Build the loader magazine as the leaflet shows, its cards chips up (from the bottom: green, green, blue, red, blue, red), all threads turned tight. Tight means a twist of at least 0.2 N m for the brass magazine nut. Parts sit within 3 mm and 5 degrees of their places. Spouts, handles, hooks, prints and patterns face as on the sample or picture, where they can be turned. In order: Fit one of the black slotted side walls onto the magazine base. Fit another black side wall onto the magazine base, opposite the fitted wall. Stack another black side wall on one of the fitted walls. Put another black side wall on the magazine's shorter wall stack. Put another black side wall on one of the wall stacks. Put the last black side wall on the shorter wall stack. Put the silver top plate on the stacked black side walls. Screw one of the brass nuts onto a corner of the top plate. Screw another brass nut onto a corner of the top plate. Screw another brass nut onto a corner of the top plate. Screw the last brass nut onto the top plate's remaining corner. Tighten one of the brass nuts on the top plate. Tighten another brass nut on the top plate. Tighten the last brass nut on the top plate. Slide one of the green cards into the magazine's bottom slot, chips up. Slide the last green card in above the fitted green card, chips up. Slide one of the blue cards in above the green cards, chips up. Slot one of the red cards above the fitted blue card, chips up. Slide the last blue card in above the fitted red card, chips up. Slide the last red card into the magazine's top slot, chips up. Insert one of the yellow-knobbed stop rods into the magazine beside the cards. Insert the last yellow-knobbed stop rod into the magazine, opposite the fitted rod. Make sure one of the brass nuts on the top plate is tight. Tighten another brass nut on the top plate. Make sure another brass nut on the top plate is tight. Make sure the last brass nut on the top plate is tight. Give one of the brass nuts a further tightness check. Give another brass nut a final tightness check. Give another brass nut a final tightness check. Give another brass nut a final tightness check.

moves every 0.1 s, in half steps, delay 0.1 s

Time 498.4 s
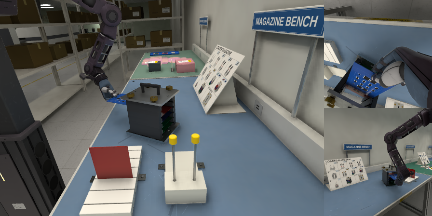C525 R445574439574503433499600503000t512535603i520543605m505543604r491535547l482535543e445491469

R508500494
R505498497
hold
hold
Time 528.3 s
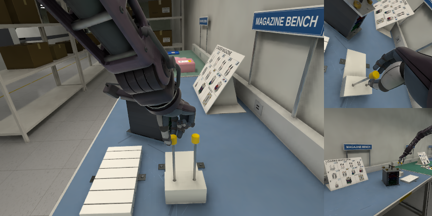C525 R503559335500600500551500586013t513528603i519555605m503555604r492534555l482533550e466464280

Rt502513496i500493498m500493497
Rt502515495m500493497
Rt501515495i499493498m500493497
Rt500515494m501493497
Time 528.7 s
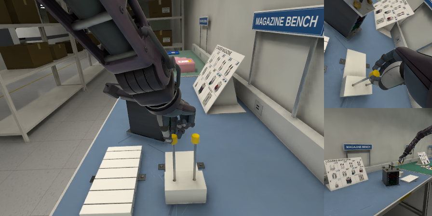C525 R503559335500600500551500586009t515531603i519554605m503553603r492534555l482533550e466464280

hold
hold
R497476503
R497450503
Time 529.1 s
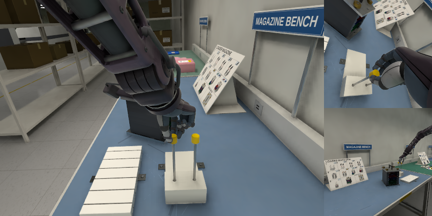C525 R503558335500600500551500586009t515532603i519555605m503553603r492534555l482533550e466464280

R496420502
R490408505
R477402528500494500500
R464408556500490500500
